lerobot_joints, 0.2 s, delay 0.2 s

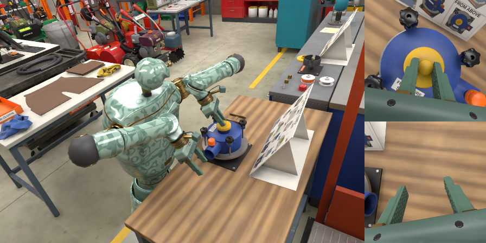R joints 152 42 -117 134 -110 72 54, 464 -128 1020, 50 15 -85, 31 -95 1, 58. L joints 128 34 -83 137 -138 135 70, 413 143 1034, 48 18 -86, 35 -94 0, 22. Torso joints 212. Base. Camera 880 -691 1717, -53 63 -57, 81 57 -13
{"right_j1.pos": 152.5, "right_j2.pos": 41.7, "right_j3.pos": -117.2, "right_j4.pos": 134.3, "right_j5.pos": -110.3, "right_j6.pos": 71.9, "right_j7.pos": 53.8, "right_grip.pos": 53, "left_j1.pos": 127.5, "left_j2.pos": 33.8, "left_j3.pos": -82.8, "left_j4.pos": 136.7, "left_j5.pos": -138.3, "left_j6.pos": 135.1, "left_j7.pos": 70.4, "left_grip.pos": 20, "t1.pos": 212.4, "forward.pos": 0.0, "left.pos": 0.0, "turn_left.pos": 0.0}

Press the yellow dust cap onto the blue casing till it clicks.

{"right_j1.pos": 152.3, "right_j2.pos": 41.7, "right_j3.pos": -117.3, "right_j4.pos": 134.3, "right_j5.pos": -110.4, "right_j6.pos": 71.8, "right_j7.pos": 53.9, "right_grip.pos": 53, "left_j1.pos": 127.7, "left_j2.pos": 33.7, "left_j3.pos": -82.8, "left_j4.pos": 136.3, "left_j5.pos": -137.8, "left_j6.pos": 135.3, "left_j7.pos": 69.8, "left_grip.pos": 36, "t1.pos": 212.8, "forward.pos": -0.1, "left.pos": 0.1, "turn_left.pos": 0.0}
